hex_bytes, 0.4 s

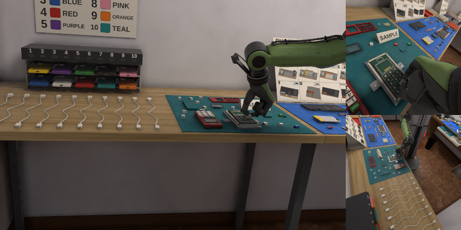R 275 324 1018, -29 96 1, 83 25 50, 4, tips 17 33 107, 18 59 108, 6 45 65, -10 42 58. Base. Camera 355, 2 31 95, 100 -7 0

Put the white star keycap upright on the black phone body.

7F971F83173790FB2EFEF800800800800800800800800800800800800800800800
